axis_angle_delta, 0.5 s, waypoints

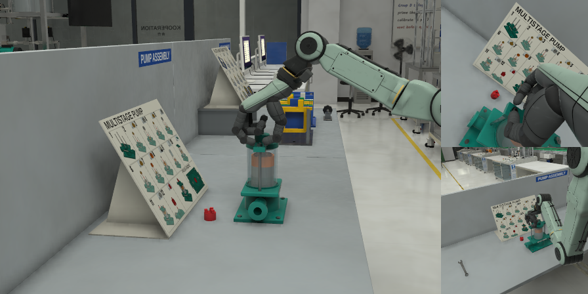R 583 -99 182, -1 0 -100, 100 1 -1, 4, tips 22 39 129, 24 74 131, 8 52 89, -13 49 80. Base. Camera 437 1217 448, 18 -96 -20, -98 -18 -1

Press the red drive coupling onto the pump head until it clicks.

position: 0.0 0.0 2.6; gripper: 0.5; thumb: -0.1 -0.1 0.0; index: -0.1 0.1 0.0; middle: 0.0 0.0 0.0; ring: 0.0 0.0 0.0
base: 0.0 0.0 0.0
